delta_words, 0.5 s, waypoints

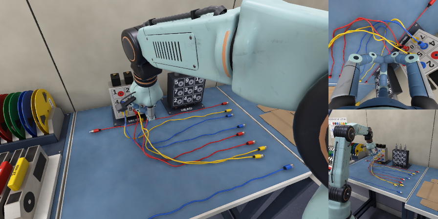R -57 344 422, -6 96 26, -33 -27 91, 0, tips 0 -6 133, 7 5 133, -7 5 132. Base. Head -18 38. Camera 488, 0 62 79, 100 0 0

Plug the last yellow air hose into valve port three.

R left 4 down 12 near 52 tipnear 16 cw 6 tipright 3t500502498i497499498m502498498 B500500500
